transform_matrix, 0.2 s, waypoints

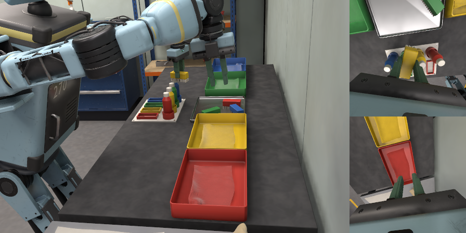R 605 -116 319, 13 -1 -99, 99 -4 13, 24. L 415 454 173, 0 2 -100, -41 -91 -1, 29. Base. Camera 632 -1043 618, -16 91 -39, 99 13 -8
right matrix: 0.039 0.991 0.130 0.605 0.999 -0.038 -0.009 -0.116 -0.004 0.131 -0.991 0.319; gripper: 0.024
left matrix: 0.912 -0.410 -0.005 0.415 -0.410 -0.912 0.018 0.454 -0.012 -0.014 -1.000 0.173; gripper: 0.029
base: 0.000 0.000 0.000

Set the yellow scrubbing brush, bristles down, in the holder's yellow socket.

right matrix: 0.040 0.990 0.134 0.604 0.999 -0.038 -0.012 -0.115 -0.007 0.135 -0.991 0.320
left matrix: 0.979 -0.204 -0.006 0.367 -0.204 -0.979 0.012 0.437 -0.008 -0.011 -1.000 0.173; gripper: 0.023
